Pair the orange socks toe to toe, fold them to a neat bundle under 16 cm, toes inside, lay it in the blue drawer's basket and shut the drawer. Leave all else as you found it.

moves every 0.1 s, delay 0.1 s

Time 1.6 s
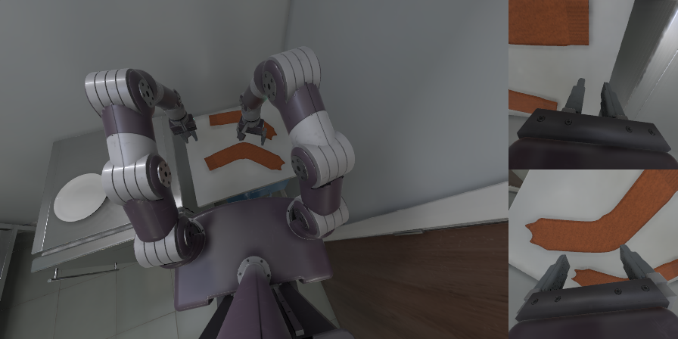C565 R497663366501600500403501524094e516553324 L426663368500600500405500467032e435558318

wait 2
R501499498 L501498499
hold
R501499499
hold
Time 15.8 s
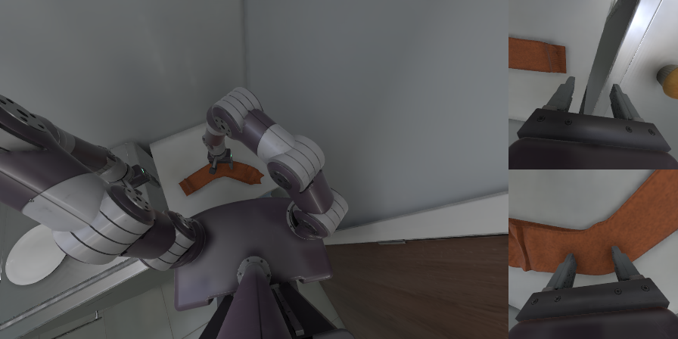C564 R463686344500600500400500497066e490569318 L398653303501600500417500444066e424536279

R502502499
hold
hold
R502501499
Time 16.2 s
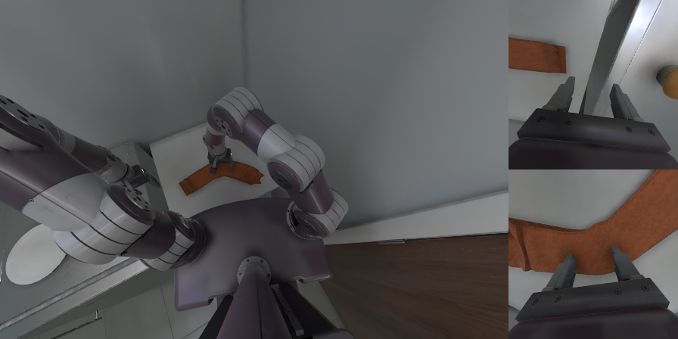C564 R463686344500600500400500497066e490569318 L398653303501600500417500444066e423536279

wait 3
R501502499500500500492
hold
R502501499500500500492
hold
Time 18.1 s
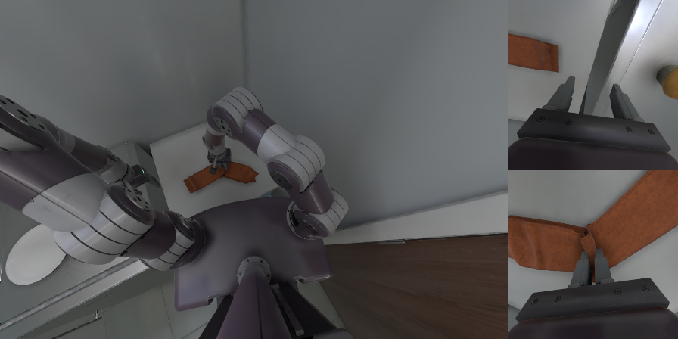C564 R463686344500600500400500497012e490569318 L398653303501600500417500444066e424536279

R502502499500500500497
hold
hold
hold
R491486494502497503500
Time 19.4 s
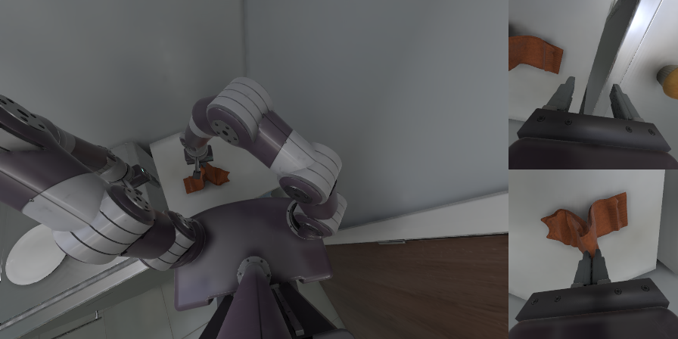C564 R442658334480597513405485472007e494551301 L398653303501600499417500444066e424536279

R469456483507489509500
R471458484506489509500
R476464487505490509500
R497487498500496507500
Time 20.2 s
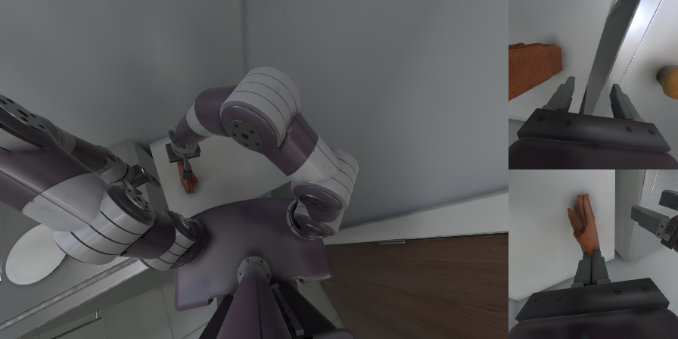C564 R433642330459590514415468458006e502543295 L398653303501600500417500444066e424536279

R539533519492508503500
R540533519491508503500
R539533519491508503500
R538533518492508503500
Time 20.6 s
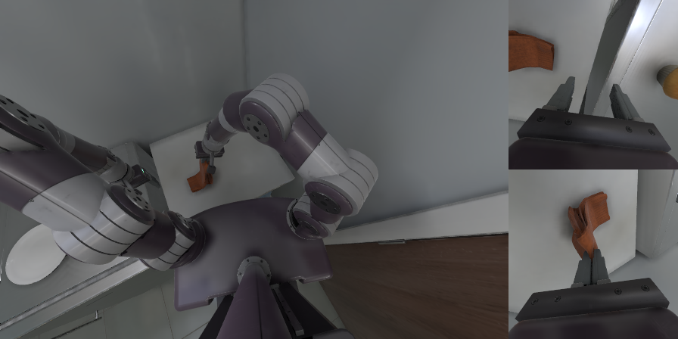C564 R449656338456590508413460472006e508551303 L398653303501600500417500444066e423536279

R538533518492508502500
R539533518492508502500
R538532518492508503500
R534528517493506503500
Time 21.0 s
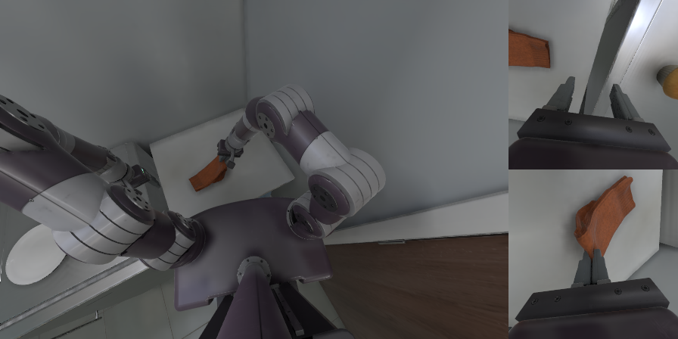C564 R467672347453588501412453489006e516565314 L398653303501600500417500444066e423536279

R530524516495505502500
R525519513
R519513510
R511507505
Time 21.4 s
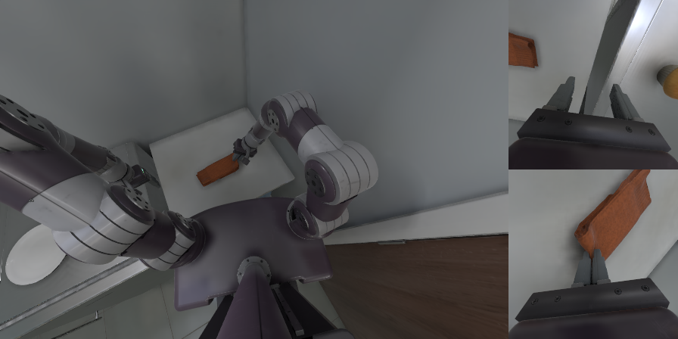C564 R477681352450587498413450497006e520571320 L397653303501600500417500444066e423536279

hold
hold
R500499500
R501499500500501500536 L503500500500500500504
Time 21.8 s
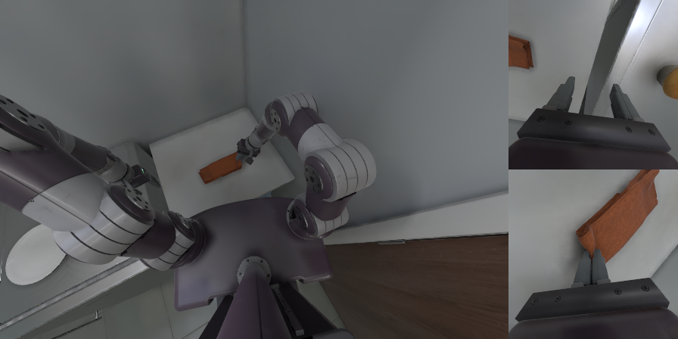C564 R480683354450587499413450497006e521573321 L397653303501600500417500444066e423536279

R502496500 L513503506
R504493499 L524506513
R506491499 L532508518
R508488499 L535508520500501500500
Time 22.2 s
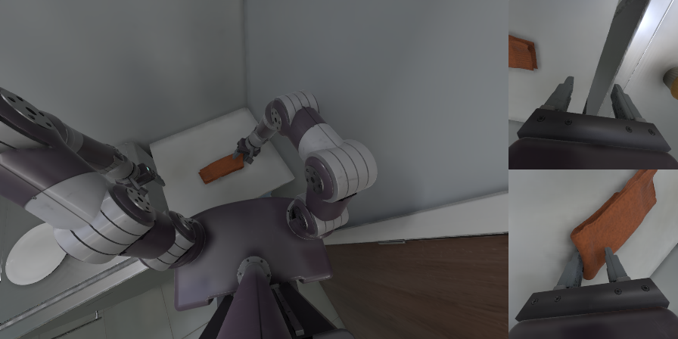C564 R481681354450587499413450498042e522571320 L404655307500600499417500444070e426537283

R511480500 L537509521
R515474499500499499500 L537509521501501500500
R517475498500497497500 L537509521
R515481496501494494500 L537510521
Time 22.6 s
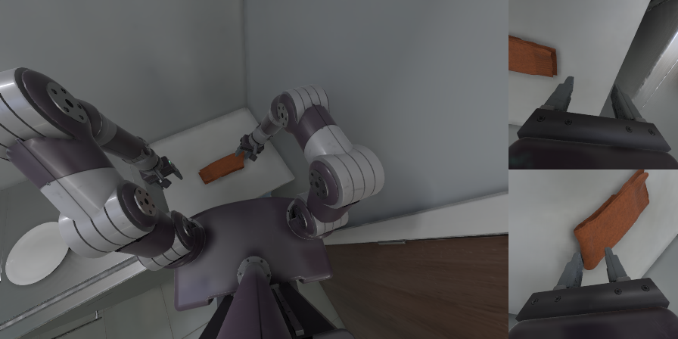C564 R486673354451587499413451497042e526563317 L418659316500600499416499445070e432539291

R512487496502491491500 L537510522
R511490496503488488500 L537510522
R511492495503488487500 L536509522501501499500
R510492495504488487500 L536509521
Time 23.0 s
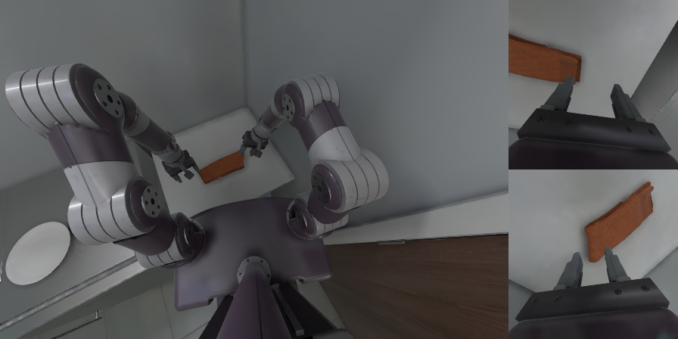C564 R490668353462592496409462486042e525558316 L432663324500600499416499445070e438542297

R510493495504487487500 L537510522
R510493495503487487500 L537510522
R511493496503488487500 L537510522501501499500
R511492496503488488500 L536509522
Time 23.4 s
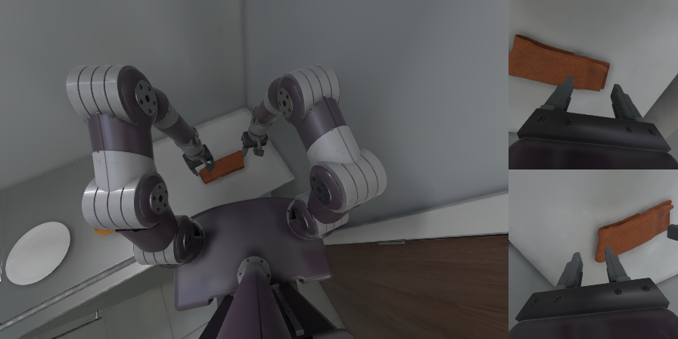C564 R494665351480598496408480467042e522553314 L447668333500600499416499446070e447547305

R510492495503488488500 L534508520
R510492496503489488500 L529507517
R506495497502493492500 L517504510
R502498499 L507501504
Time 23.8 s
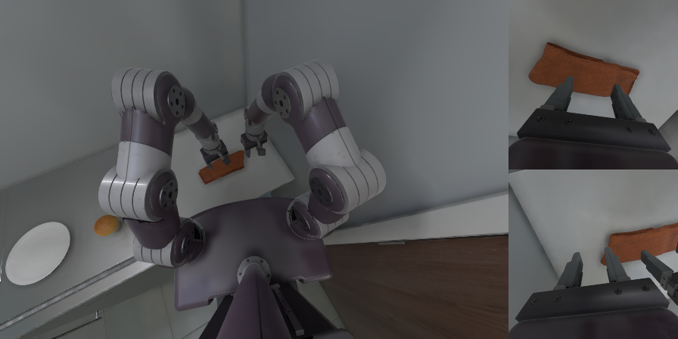C564 R499662349499600499413499451042e519550311 L461672342500600499415500447070e456553311

hold
hold
hold
hold
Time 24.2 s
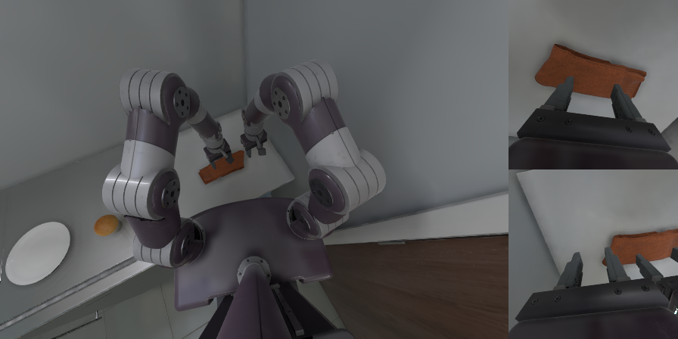C564 R499662350501600499414500450042e519550311 L462672343501600500415501447070e456553311

R500499498
hold
hold
hold
L500505500500501500500
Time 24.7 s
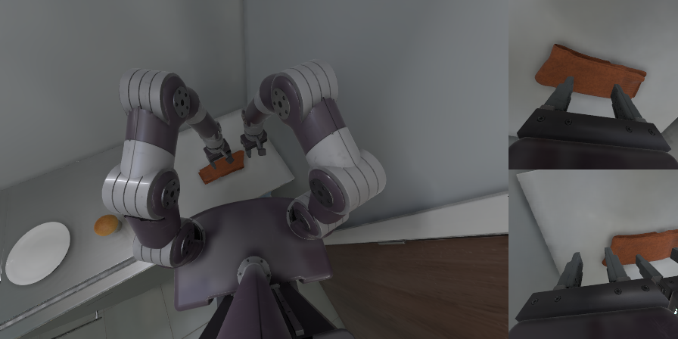C564 R499662349501600499414500450042e519550311 L462672343501600500415501447070e456553311

L500516501
L501524501500502500500
L501526501500502500500
L501520500
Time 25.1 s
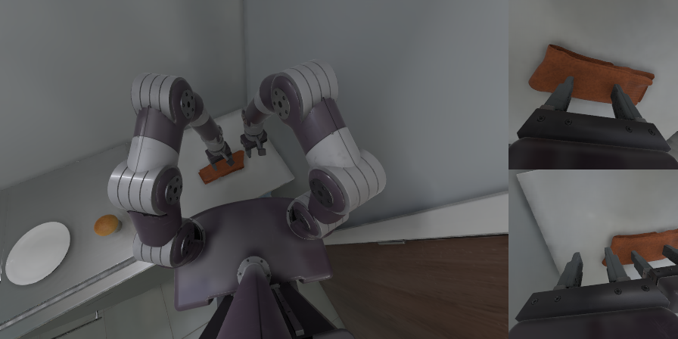C564 R499662349501600499413500450042e519550310 L462681344501600499414500449070e457560316

L501511500
L500504500
L500502499
L500501499
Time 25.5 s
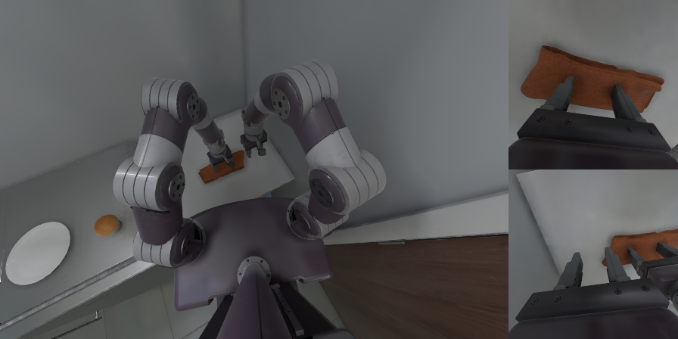C564 R499662349501600499413500450042e519550311 L462684344501600500414501449070e457562318

hold
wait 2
L500501499500501500492
hold
L500501499500500500492
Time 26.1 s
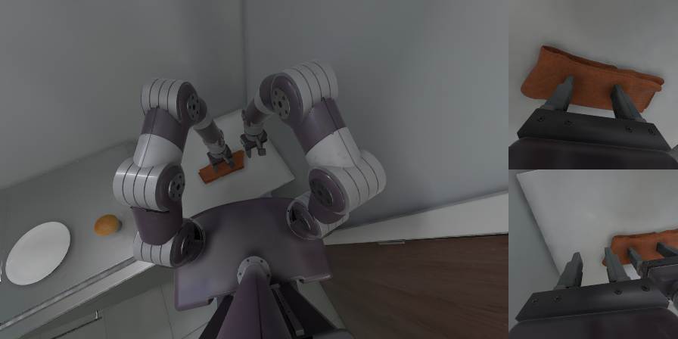C564 R499662349501600499413500450042e519550311 L462684344501600500414501449063e457562318

hold
L500502499500500500492
hold
L500501499500500501492
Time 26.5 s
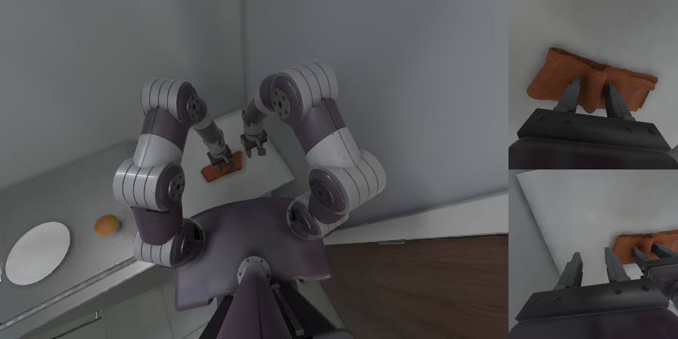C564 R499662349501600499413500450042e519550311 L462684344501600500414501450047e457562318

hold
L500501499500500500492
hold
L499502499500500500492
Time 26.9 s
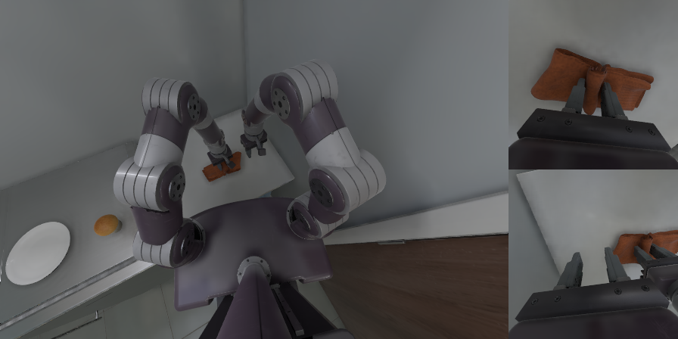C564 R499662349501600499413500450042e519550311 L462684344501600500414500450032e458562318

hold
L500501498500500500492
hold
L499502499500500500492
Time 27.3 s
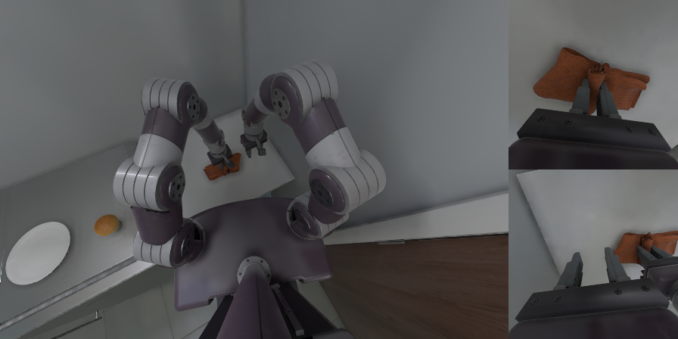C564 R499662349501600499413500450042e519550311 L462684344501600500414501450018e458562318

hold
L500502498499500500494
hold
hold
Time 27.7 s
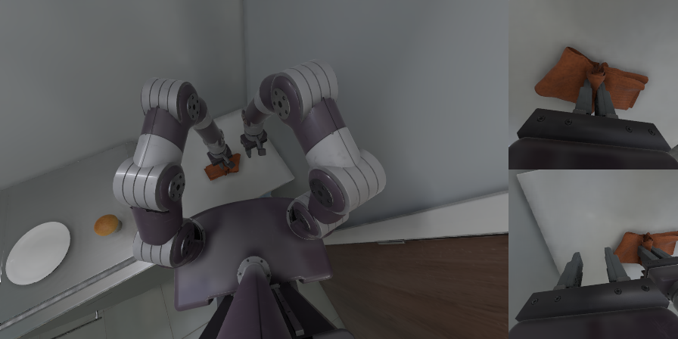C564 R499662349501600499413500450042e519550311 L462684344501600500414501450012e457562318

hold
L499501498500500500495
hold
L500502499
L500502499
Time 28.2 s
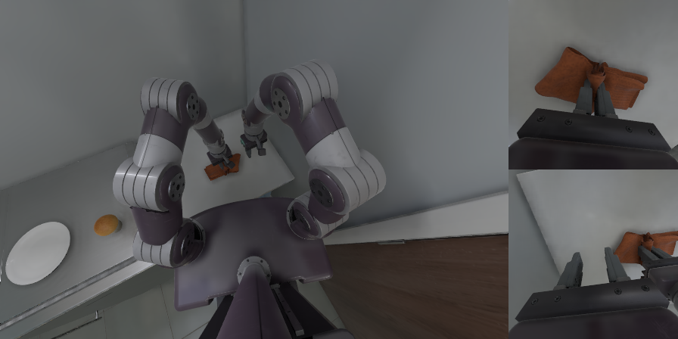C564 R499662349501600499413500450042e519550311 L462683344501600500414501450012e457562318

R500499499501494500500 L500495499
R500500499501483500500 L500482499
R500499499500475500500 L499470499
R500499499500472500500 L499462499
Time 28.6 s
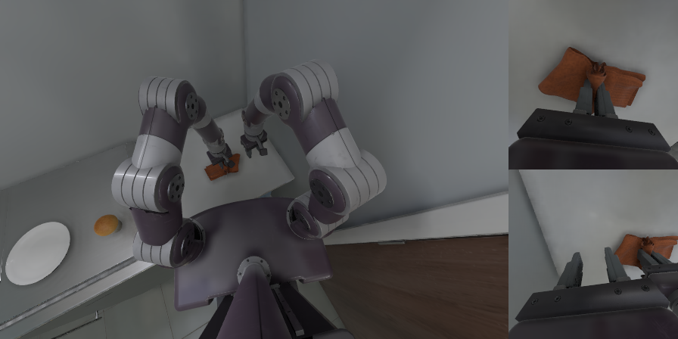C565 R499662349501600500419500441042e519550310 L462681344501600500414501450011e457560316

R500499499500472500500 L497461499
R500499499500472500500 L492462499500501501500
R500499499501472500500 L484467499500505501500
R500500499501472500500 L476475499500511500500
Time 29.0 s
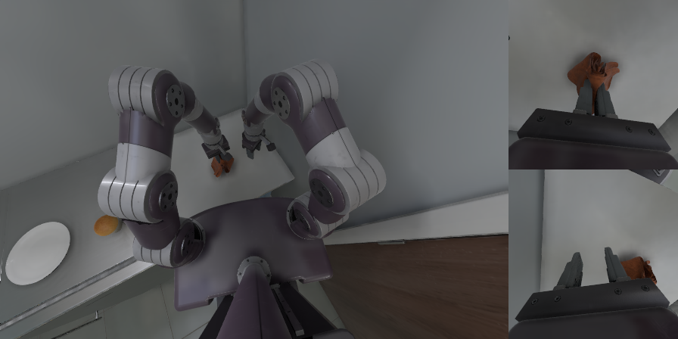C564 R499662349500600500454500411042e519550310 L460663344500600500413501451011e454547305

R500500499500472500500 L469482499500515500500
R500499500500472499500 L464486498500517501500
R500499500500472500500 L464489498500516501500
R500499499500472500500 L467491499500514501500
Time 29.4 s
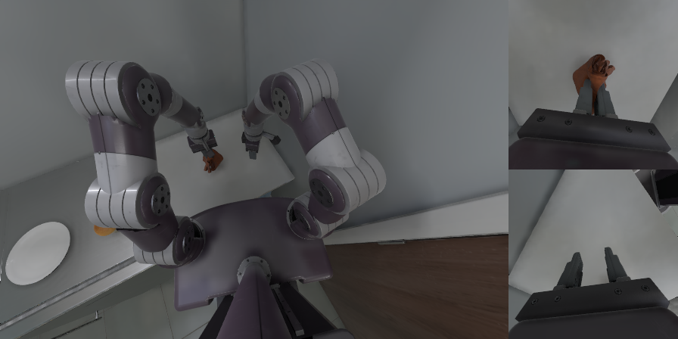C564 R499662349501600500488500401042e520550310 L449657344501600500406501467011e448544302

R500500499501478500500 L476494499500511501500
R500500499501489500500 L489496499
R501499499
L501499500
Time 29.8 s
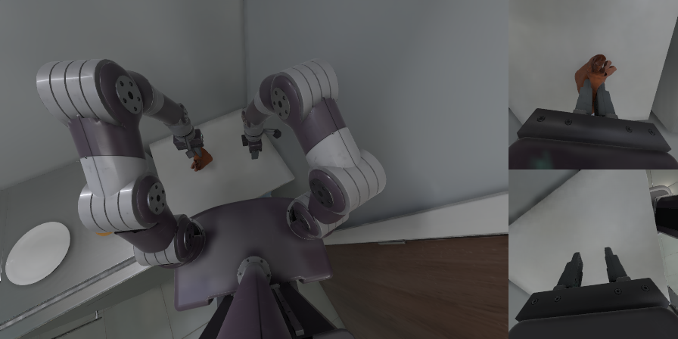C564 R499662349500600501518500402042e520550310 L439654343500600500402500481011e443542300

hold
hold
hold
L500499499500501500500
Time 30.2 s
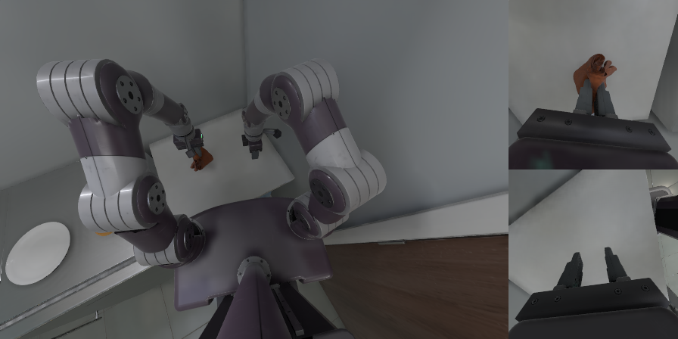C564 R499662349500600501518500402042e520550310 L439654344500600500402500481011e443542300

hold
B499500500
B498499501
B496499502
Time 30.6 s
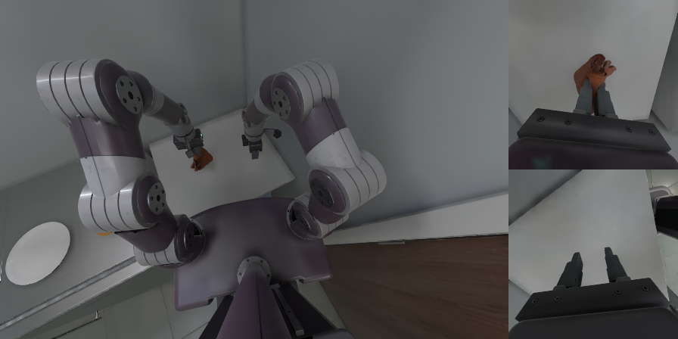C565 R499662349500600501518500402042e520550310 L439654343500600500402500482011e443542300

B495499503
B493499503
B492498503
B491498503
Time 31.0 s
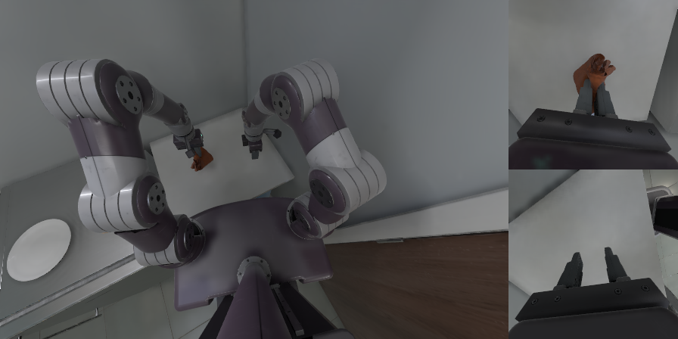C564 R499662349500600501518500402042e520550310 L439654343500600500402500482011e443542300

B491498504
B490498505
B490498505
B490498504
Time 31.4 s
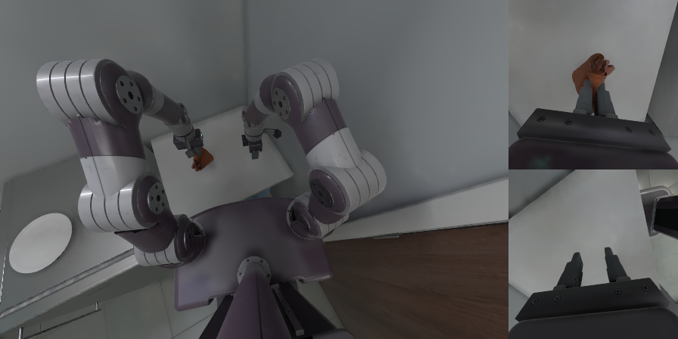C564 R499662349500600501518500402042e520550310 L439654343500600500402500482011e443542300

B490498504
B489498505
B489498505
B490497504
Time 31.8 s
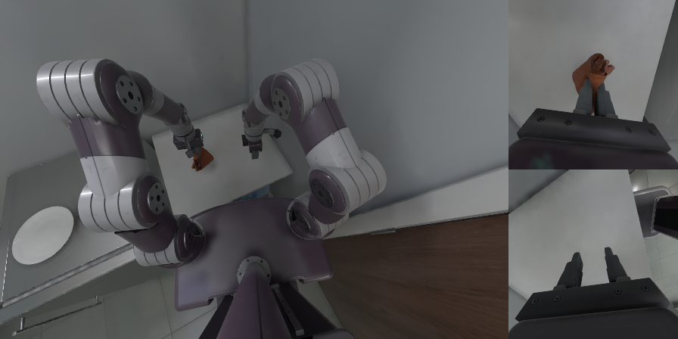C564 R499662349500600501518500402042e520550310 L439654343500600500402500482011e443542300

B491498504
B492498504
B493499503
B495499502
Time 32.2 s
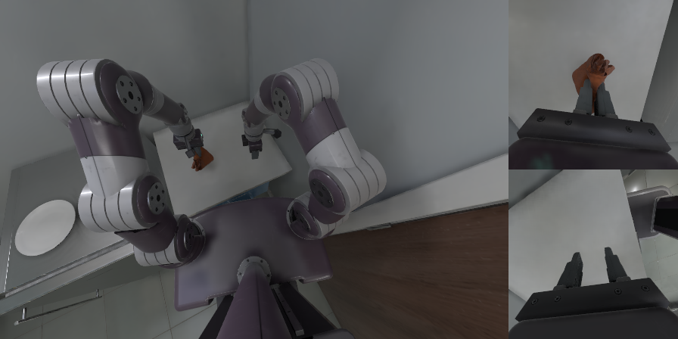C564 R499662349500600501518500402042e519550310 L439654344500600500402500482011e443542301

B496499502
B497499501
hold
hold
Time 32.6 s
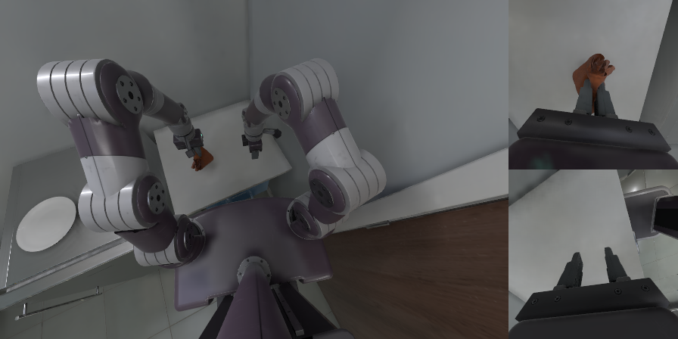C564 R499662349500600501518500402042e520550310 L439654344500600500402500482011e443542301

B499500501
B497499502
B495499502
L501499498 B494499502
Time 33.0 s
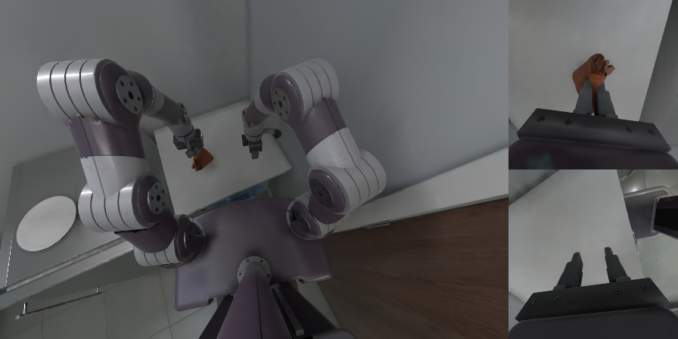C565 R500662349500600500518500402042e520550309 L439654343500600500402500482011e443542300

B493499503
B492498504
B492498504
B491498504
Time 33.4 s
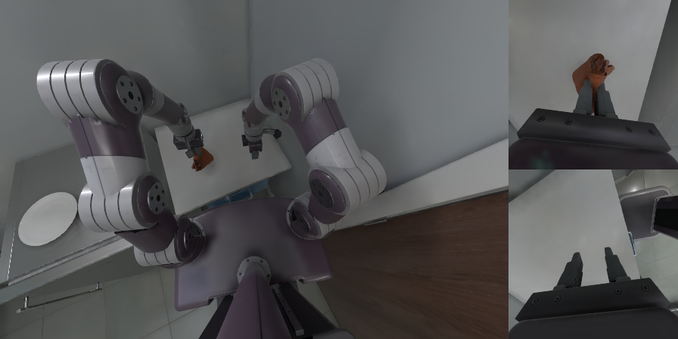C564 R499662349500600501518500402042e520550310 L439654343500600500402500482011e443542300

B490498504
B489497505
B489497505
B489498505
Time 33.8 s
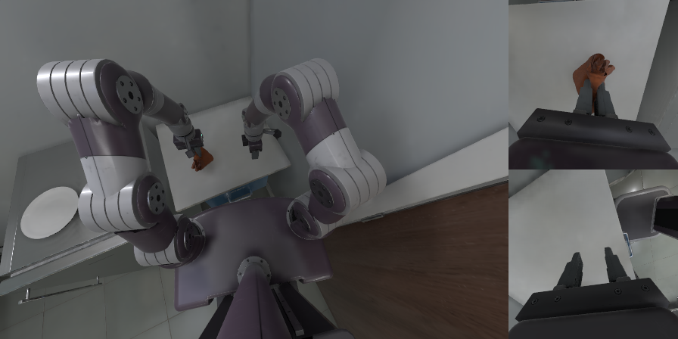C564 R499662349500600501518501402042e520550310 L439654343500600500402500482011e443542300

B490498504
B491498504
B491498504
B491498504
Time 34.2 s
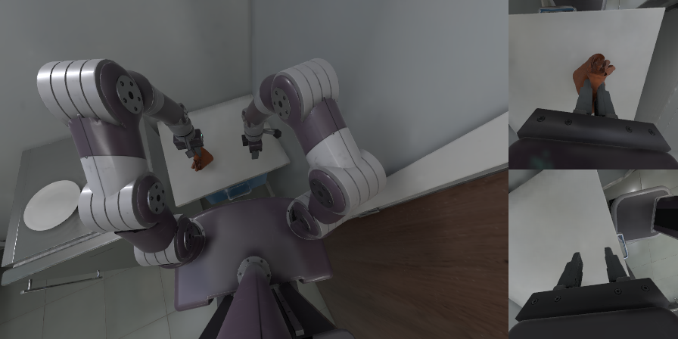C564 R499662349500600501518501402042e520550311 L439654344500600500402500482011e443542301

B492498503
B494499503
B495499502
B497499502
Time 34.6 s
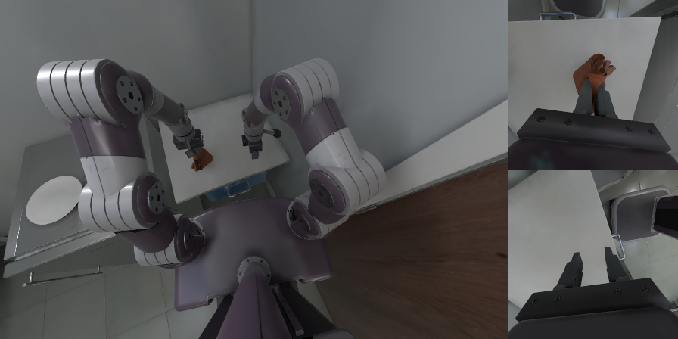C564 R499662349500600501518501402042e519550311 L439654344500600500402500482011e443542301

B498499501
hold
B499500500
B498500501
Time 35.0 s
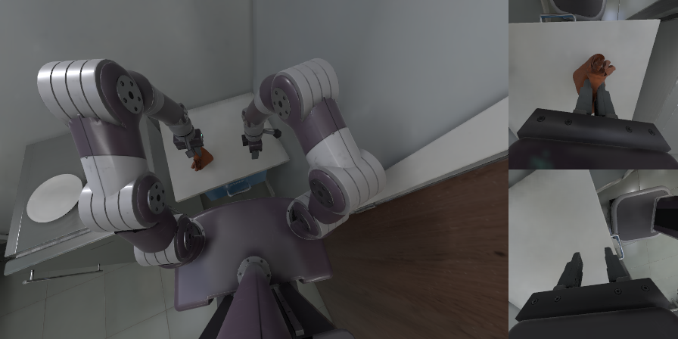C564 R499662349500600501518500402042e520550310 L439654344500600500402500482011e443542300

B496500502
B495499502
B494498502
B492498503
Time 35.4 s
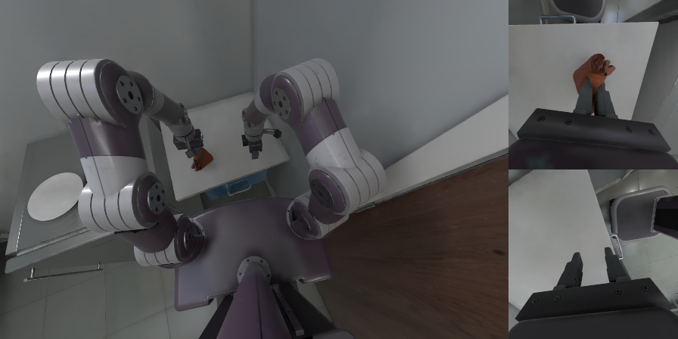C564 R499662349500600501518501402042e520550310 L439654343500600500402500482011e443542300

B491498504
B491498504
B490498505
B490498505
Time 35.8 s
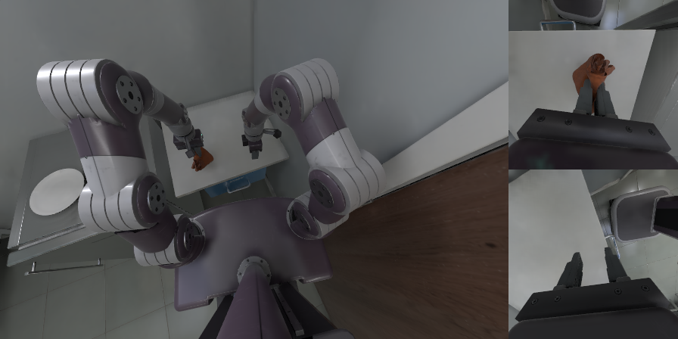C564 R499662349500600501518501402042e520550310 L439654343500600500402500482011e443542300

B489498505
B489498504
B489498504
B490498504
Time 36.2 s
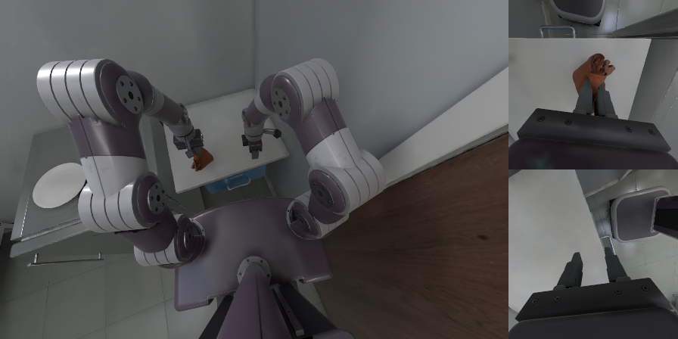C564 R499662349500600501518500402042e520550310 L439654343500600500402500482011e443542300

B491498504
B492498504
B492498504
B493498503
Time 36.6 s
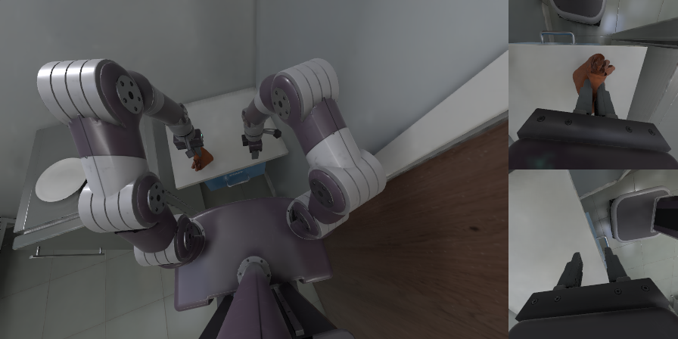C564 R499662349500600501518500402042e520550310 L439654344500600500402500482011e443542301

B494499502
B496499502
hold
B499500501
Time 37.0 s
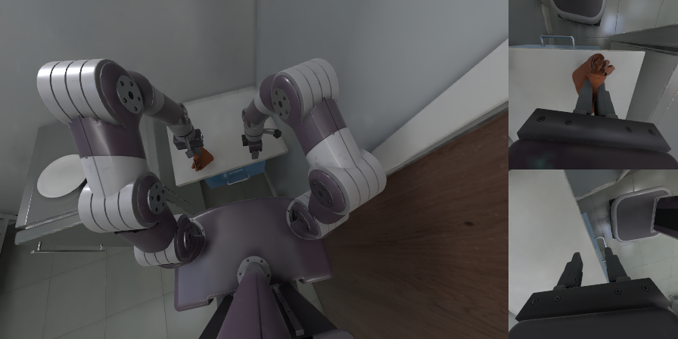C564 R499662349500600501518501402042e520550311 L439654344500600500402500482011e443542301

hold
B498499501
B497499501
B495499502
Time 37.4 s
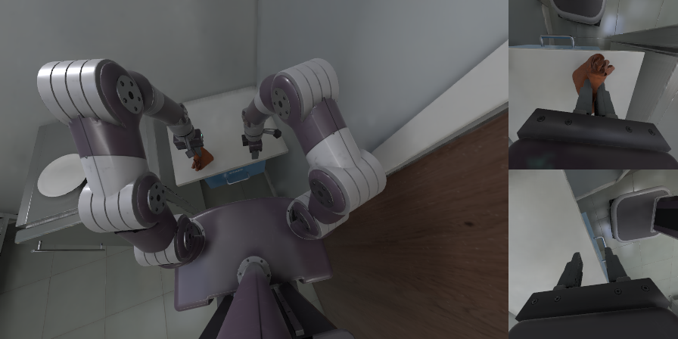C565 R499662349500600501518500402042e520550310 L439654343500600500402500482011e443542300

B494499502
B493498503
B492498504
B491498504
